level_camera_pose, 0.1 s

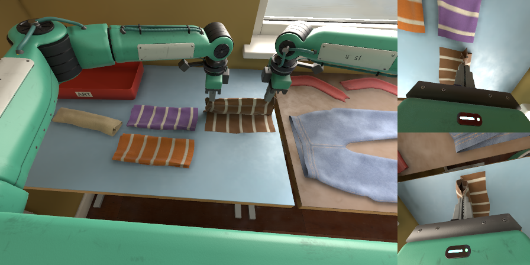R 238 465 485, 0 100 8, -8 8 -99, 2. L 47 473 494, 1 100 8, 7 -8 99, 2. Base. Head 4 54. Camera 574, 0 81 58, 100 0 0
R560616371500600508492508401002 L512618374501600508507492599002 B500500500 E500500

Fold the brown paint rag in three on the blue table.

R559618367501599513492513401003 L511620369500599512507488599003
